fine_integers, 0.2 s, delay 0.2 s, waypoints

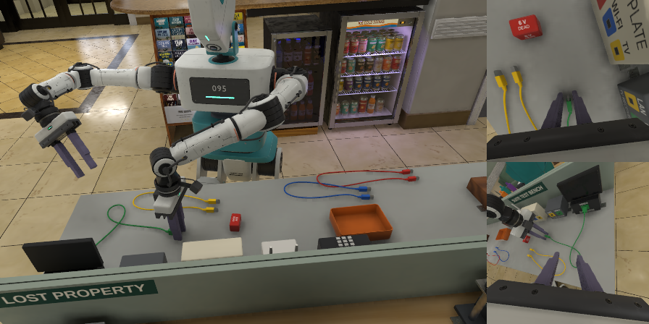R 458 -350 170, 31 58 -75, 24 -81 -53, 44. L 523 -52 13, 0 0 -100, 100 2 0, 23. Base. Camera 1158 304 762, -79 -18 -59, -19 98 -5
45841,-34996,16976,-24770,-1872,-5044,4376,52296,-5225,1283,-22013,-22385,-10,2338,0,0,0

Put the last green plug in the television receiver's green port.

45869,-34995,16937,-24771,-1872,-5043,4376,52339,-5437,3137,-22136,-22299,-57,0,42,6,11
